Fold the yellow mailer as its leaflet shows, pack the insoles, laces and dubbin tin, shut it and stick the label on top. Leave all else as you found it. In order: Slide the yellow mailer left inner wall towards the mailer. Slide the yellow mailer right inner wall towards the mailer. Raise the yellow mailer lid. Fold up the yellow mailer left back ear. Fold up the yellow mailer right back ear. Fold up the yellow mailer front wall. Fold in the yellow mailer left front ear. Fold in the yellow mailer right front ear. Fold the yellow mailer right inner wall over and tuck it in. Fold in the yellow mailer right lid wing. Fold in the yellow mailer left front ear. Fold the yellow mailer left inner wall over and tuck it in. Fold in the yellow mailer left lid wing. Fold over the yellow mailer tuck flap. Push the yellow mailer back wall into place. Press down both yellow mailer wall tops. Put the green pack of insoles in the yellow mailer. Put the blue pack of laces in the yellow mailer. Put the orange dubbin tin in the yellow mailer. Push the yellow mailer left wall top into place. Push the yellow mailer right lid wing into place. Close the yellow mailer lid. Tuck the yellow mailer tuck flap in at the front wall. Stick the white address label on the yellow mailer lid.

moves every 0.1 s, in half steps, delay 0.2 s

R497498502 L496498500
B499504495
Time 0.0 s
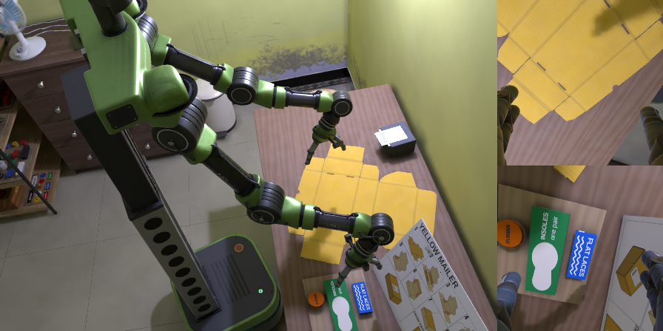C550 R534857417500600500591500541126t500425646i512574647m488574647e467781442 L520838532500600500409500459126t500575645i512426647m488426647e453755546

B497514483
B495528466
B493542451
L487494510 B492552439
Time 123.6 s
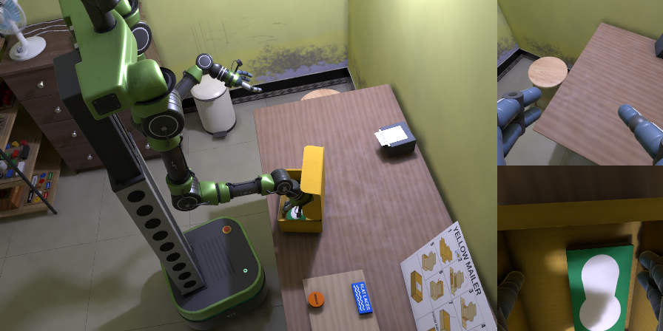C550 R492887499495600498400495504126t500429646i512572647m488571647e396808479 L453828633568566533545498411084t500551646i512450647m488450647e348806568

hold
Ri500515493
hold
hold
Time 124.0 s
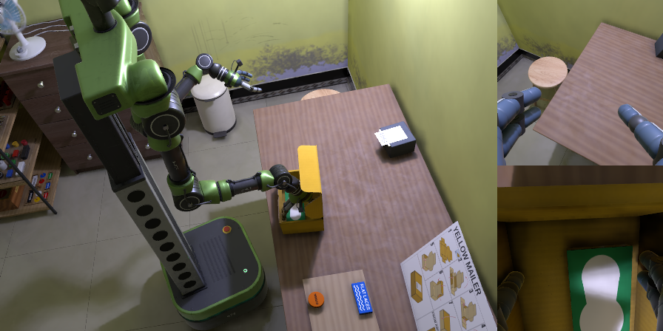C550 R491887498495599490400495496126t500429646i512572647m488570647e397808479 L453828633568566533545498411084t500551646i512450647m488450647e348806568

R497508499492504493500t500500498i500500498m500498499
R497516499482508489500t500503500i500497500m500496500
R497516499482508489500t500505500i500495500m500494500
R500508500t500507501i500494501m500494501
R499502498495502496500i500494500m500500501
Rt500505500i500495500
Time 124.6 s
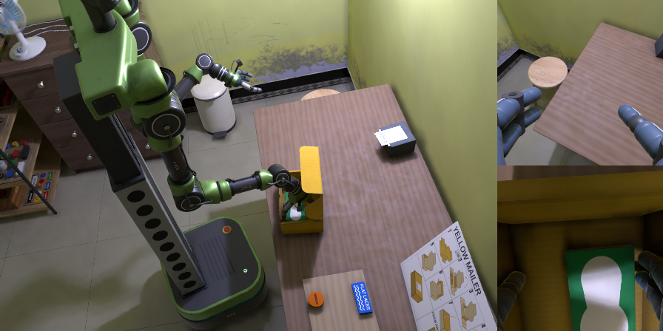C550 R491889498499598482400499500116t500433645i512567647m488565646e398808478 L453828633568566533545498411084t500551646i512450647m488450647e348806568

Rt500505500i500495500m500502500
Rt500505500i500495500
Rt500505500i500495500m500501500
Rt500505500i500495500
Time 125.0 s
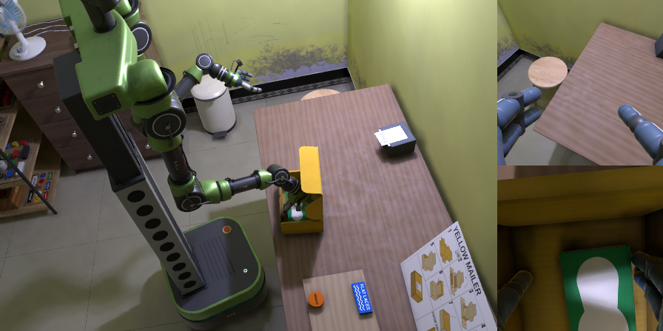C550 R491889498500598481400500501107t500440646i512561647m488567647e398808478 L453828633568566533545498411084t500551646i512450647m488450647e348806568

Rt500505500i500495500
Rt500505500i500494500
Rt500505500i500494500
Rt500505500i500494500m500501500
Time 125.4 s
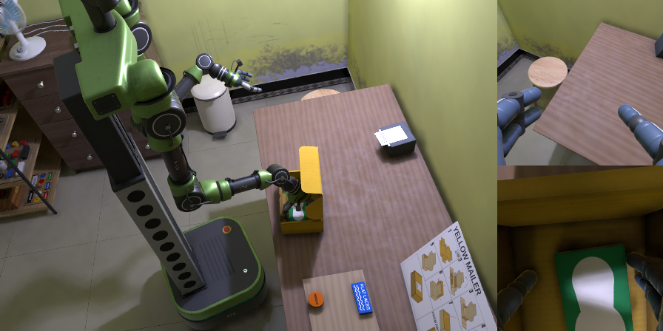C550 R491889498500598481400500501099t500446646i512555646m488568647e398808478 L453828633568566533545498411084t500551646i512450647m488450647e348806568

Rt500505500i500494500
Rt500505500i500494500
Rt500505500i500494500
Rt500505500i500494500
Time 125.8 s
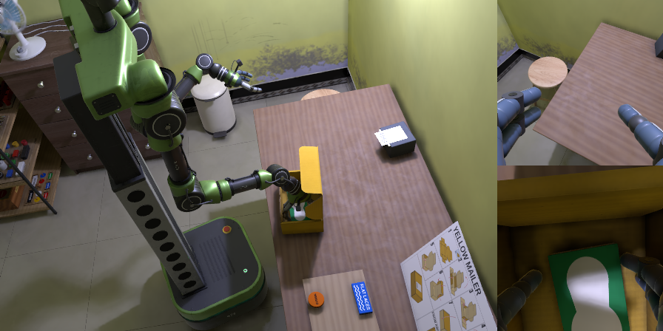C550 R491889498500598481400500501091t500451646i512549646m488568647e398808478 L453828633568566533545498411084t500551646i512450647m488450647e348806568

Rt500505500i500494500
Rt500505500i500495500
R499498494t500503500i500498500m500499500
R498496488t500508499i500493500m500494501
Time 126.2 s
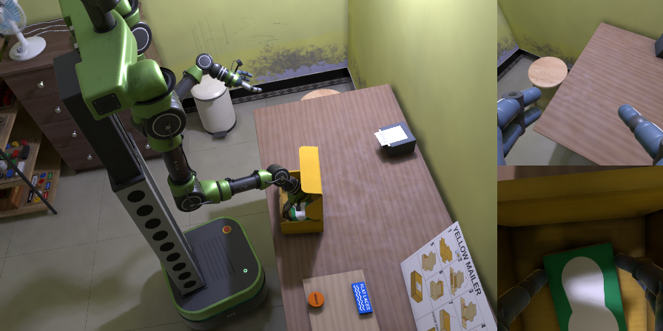C550 R491889498500598481400500501084t500456646i512544646m488569647e398808478 L453828633568566533545498411084t500551646i512450647m488450647e348806568

R497496483t500514498i500488499m500489502
R497498483t500515498i500486499m500488503
R497500486t500515498i500483499m500489502
R497502490t500514498i500481498
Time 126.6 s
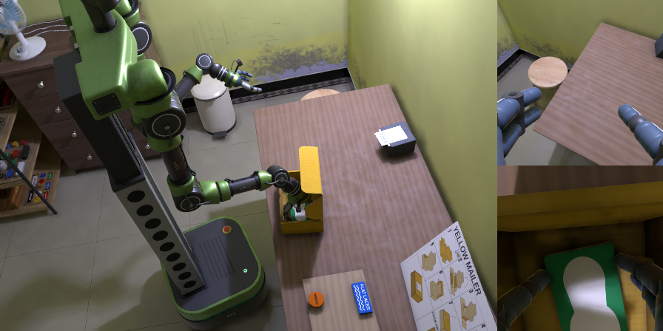C550 R491889496500598481400500501075t500460645i512546646m488559649e397808478 L453828633568566533545498411084t500551646i512450647m488450647e348806568

R499502494t500514498i500479498m500494500
Ri500478497
Rm500498499
hold
hold
